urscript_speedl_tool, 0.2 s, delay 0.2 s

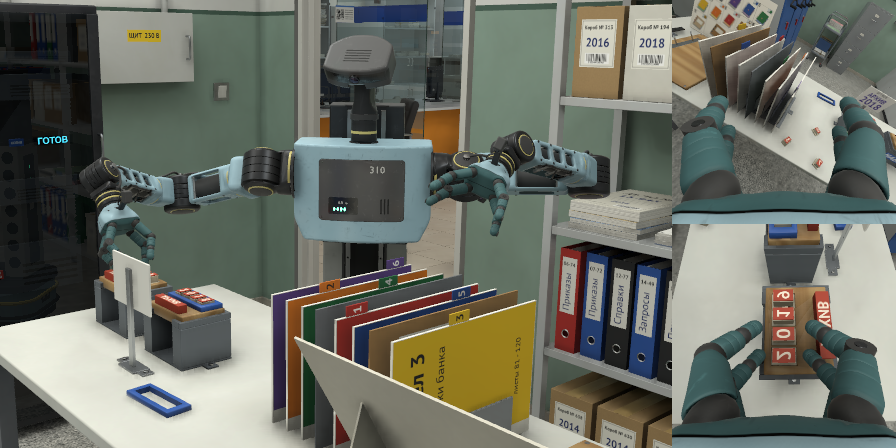R -425 465 1768, 43 73 -53, -77 0 -63, 44, tips 19 -30 131, 19 30 131, -19 30 131, -19 -30 131. L 238 299 1538, -53 38 -76, -84 -33 42, 112, tips 19 66 131, 19 -66 131, -19 -66 131, -19 66 131. Base. Camera 596, 0 21 98, 100 -1 0

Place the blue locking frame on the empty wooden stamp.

speedl(in_tool([0.154, 0.002, -0.036, -0.24, 0.04, 0.26]), a=5) # right
rq_move(155) # right
set_thumb([0.000, 0.000, 0.000]) # right
set_index([0.000, 0.000, 0.000]) # right
set_middle([0.000, 0.000, 0.000]) # right
set_ring([0.000, 0.000, 0.000]) # right
speedl(in_tool([0.000, 0.000, 0.000, 0.00, 0.00, 0.00]), a=5) # left
rq_move(0) # left
set_thumb([0.000, 0.000, 0.000]) # left
set_index([0.000, 0.000, 0.000]) # left
set_middle([0.000, 0.000, 0.000]) # left
set_ring([0.000, 0.000, 0.000]) # left
set_base([0.000, 0.000, 0.00])
